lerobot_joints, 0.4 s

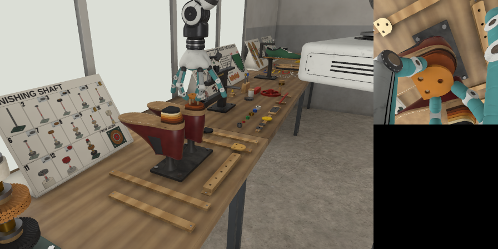R joints -21 35 110 0 34 -99, 527 182 226, 1 0 -100, -50 86 0, 48, tips 0 -32 146, 93 -31 144, 18 25 146, -20 27 146, -89 -29 145. Torso joints 836. Camera -109 771 464, 70 -61 -37, -66 -75 -1
{"j1.pos": -21.1, "j2.pos": 34.9, "j3.pos": 110.4, "j4.pos": 0.1, "j5.pos": 33.8, "j6.pos": -99.2, "grip.pos": 31, "thumb_x.pos": 0.0, "thumb_y.pos": -32.4, "thumb_z.pos": 146.4, "index_x.pos": 93.4, "index_y.pos": -30.8, "index_z.pos": 143.6, "middle_x.pos": 17.9, "middle_y.pos": 24.7, "middle_z.pos": 146.2, "ring_x.pos": -20.1, "ring_y.pos": 26.8, "ring_z.pos": 146.4, "little_x.pos": -89.0, "little_y.pos": -28.8, "little_z.pos": 145.0, "t1.pos": 835.6}

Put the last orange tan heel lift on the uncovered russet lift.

{"j1.pos": -21.1, "j2.pos": 36.6, "j3.pos": 111.2, "j4.pos": 0.0, "j5.pos": 31.2, "j6.pos": -103.3, "grip.pos": 21, "thumb_x.pos": 0.0, "thumb_y.pos": -23.5, "thumb_z.pos": 143.1, "index_x.pos": 93.1, "index_y.pos": -30.8, "index_z.pos": 143.8, "middle_x.pos": 14.2, "middle_y.pos": 19.5, "middle_z.pos": 143.7, "ring_x.pos": -17.1, "ring_y.pos": 18.8, "ring_z.pos": 143.4, "little_x.pos": -89.1, "little_y.pos": -28.7, "little_z.pos": 144.9, "t1.pos": 835.6}
